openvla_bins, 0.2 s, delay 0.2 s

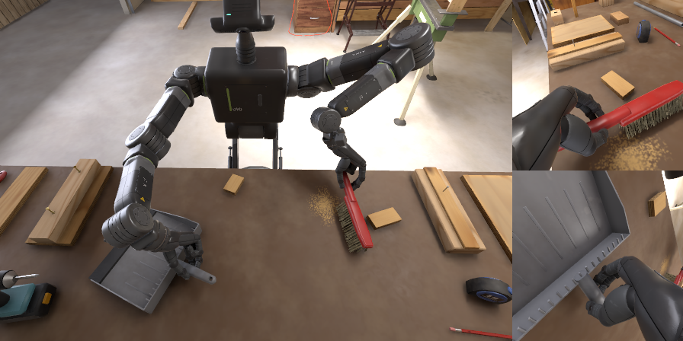R -171 259 625, 33 92 22, 34 -33 88, 17, tips 17 31 124, 23 64 125, 6 64 124, -10 42 57, -22 42 51. L 285 46 759, -9 91 42, -100 -8 -3, 16, tips 17 -34 123, 23 -66 125, 6 -64 124, -10 -43 56, -22 -42 51. Camera 694, -3 -62 -78

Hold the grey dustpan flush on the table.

129 121 132 128 106 112 5 127 128 128 128 128 128 128 128 128 128 128 128 128 128 128 129 124 125 128 128 128 5 128 128 128 128 128 128 128 128 128 128 128 128 128 128 128
